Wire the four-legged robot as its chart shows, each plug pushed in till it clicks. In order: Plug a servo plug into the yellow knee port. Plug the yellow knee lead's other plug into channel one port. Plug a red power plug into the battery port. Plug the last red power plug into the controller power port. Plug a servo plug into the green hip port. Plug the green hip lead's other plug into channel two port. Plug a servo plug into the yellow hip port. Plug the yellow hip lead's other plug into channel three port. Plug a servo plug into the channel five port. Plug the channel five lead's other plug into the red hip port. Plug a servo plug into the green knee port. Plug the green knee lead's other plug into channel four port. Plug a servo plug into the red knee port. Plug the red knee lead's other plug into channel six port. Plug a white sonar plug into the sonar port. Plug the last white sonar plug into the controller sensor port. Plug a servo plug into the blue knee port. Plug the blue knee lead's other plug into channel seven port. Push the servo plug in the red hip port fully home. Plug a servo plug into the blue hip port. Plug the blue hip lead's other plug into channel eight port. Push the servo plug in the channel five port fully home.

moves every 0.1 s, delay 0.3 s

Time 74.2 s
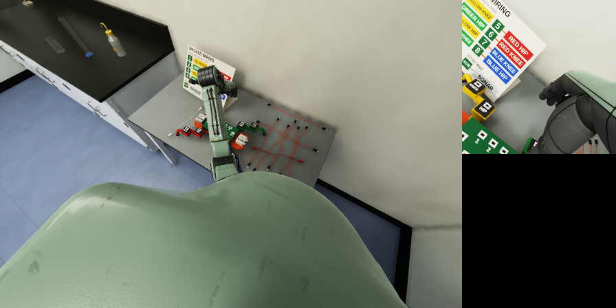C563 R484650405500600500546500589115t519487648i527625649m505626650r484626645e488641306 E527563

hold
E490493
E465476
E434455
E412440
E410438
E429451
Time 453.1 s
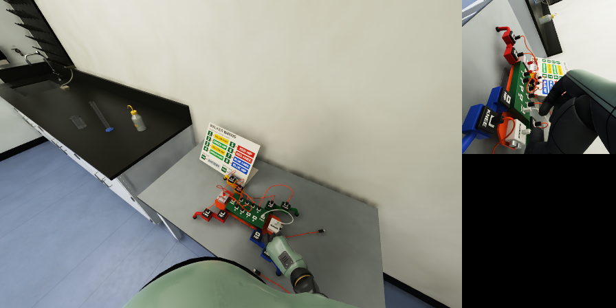C544 R544674297527583549438476575012t523534629i523578630m508553590r486549579e472668238 E476544

R520498510490522520500
R520498509490523518500
R520499509490523517500
R519499509491524516500
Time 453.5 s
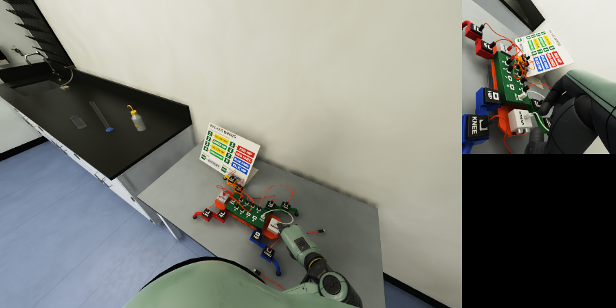C544 R552673301508596528471476593012t523534629i523578630m508553590r486549579e488669240 E476544

R519500508491525514500
R519500508491526513500
R519500508491527512500
R519500508492528510500
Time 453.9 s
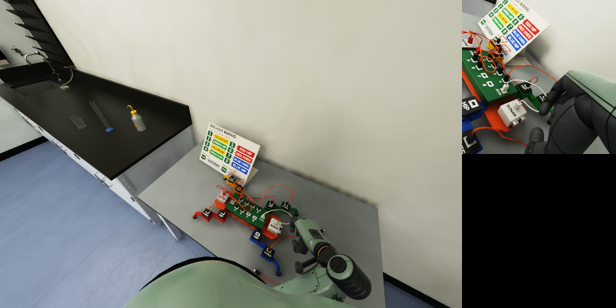C544 R560673304489599513512488599012t523534629i523578630m508553590r486549579e499669243 E476544

R519500508492529508500
R518500508492529506500
R518500508493529504500
R518501508493530503500
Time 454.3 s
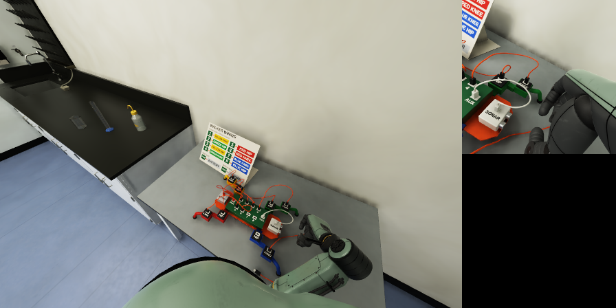C544 R568673307475597508552506585012t523534629i523578630m508553590r486549579e507668247 E476544

R518503508494530502500
R518504509494530501500
R518505509494530500500
R517506508494531499500
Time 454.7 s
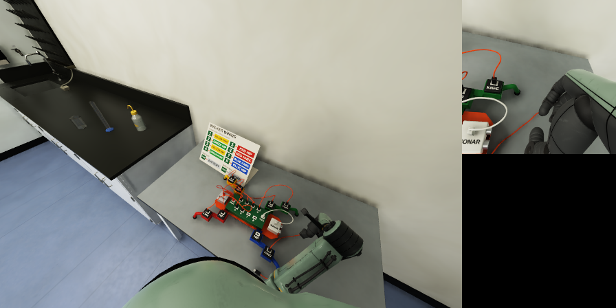C544 R577673311471595509583520552012t523534629i523578630m508553590r486549579e511666252 E476544

R516509508495531498500
R516511508496530498500
R515513507497530497500
R514515507498531496500
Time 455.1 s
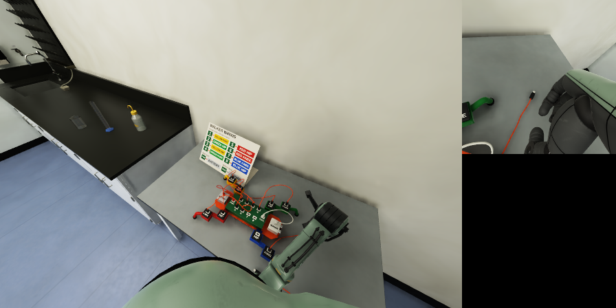C544 R585675315476596514597523507012t523534629i523578630m508553590r486549579e514665258 E476544

R513516507498531496500
R511518507499530495500
R510519507499530493500
R509520506499530492500
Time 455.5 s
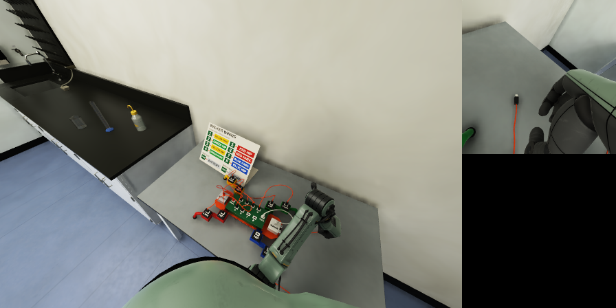C544 R592681318488597519590519461012t523534629i523578630m508553590r486549579e515663264 E476544

R509520505500529491500
R509522505500528489500
R508523506502526486500
R508524506505522481500
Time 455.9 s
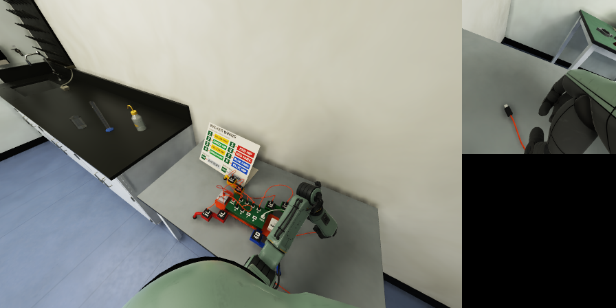C544 R598690321507598519564510424012t523534629i523578630m508553590r486549579e516661270 E476544

R509526505506518480500
R510528506505512486500
R510525505503506492500
R506514503
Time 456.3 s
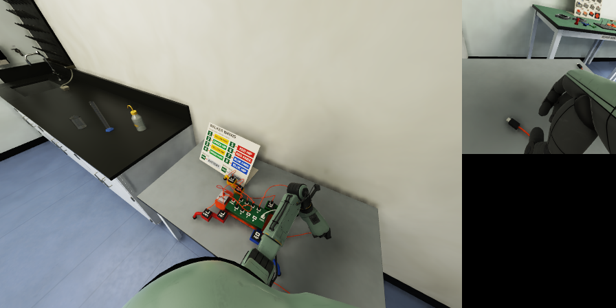C544 R603700323537592516534502406012t523534629i523578630m508553590r486549579e516660274 E476544

R502503501501500499500
hold
hold
hold
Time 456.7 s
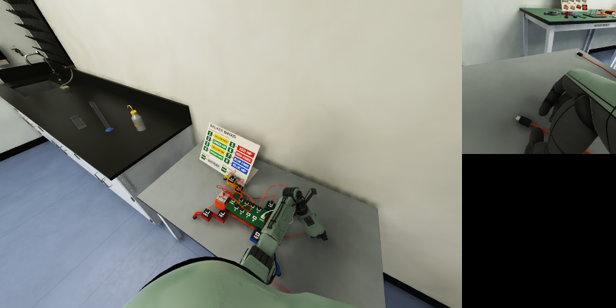C544 R607709325548587515526502403012t523534629i523578630m508553590r486549579e516659276 E476544

R506504499500502500500
R513508497500504500500
R516511497500506500500
R515512497500506500500
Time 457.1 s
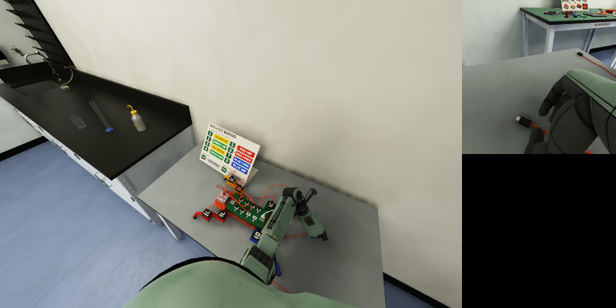C544 R607709325548586515526503403012t523534629i523578630m508553590r486549579e516659276 E476544

R509513498500504501500
R504513499500503501500
R501510499
R500507499
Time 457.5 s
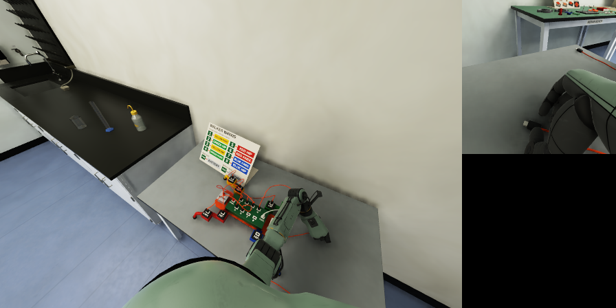C544 R614714324549586511518503402012t523534629i523578630m508553590r486549579e522655280 E476544

R500504500
R500501500
R500501500
hold
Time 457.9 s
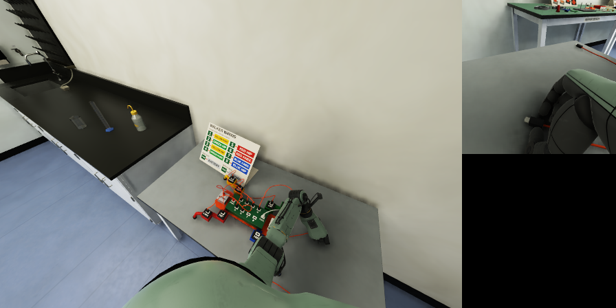C544 R614718323549587510516503401012t523534629i523578630m508553590r486549579e524653282 E476544

Rt500501500i500499501
Rt499504500i500496501
hold
Rt500504500i501495500
Ri501495500
Ri500495500
Rt500502500i500495500
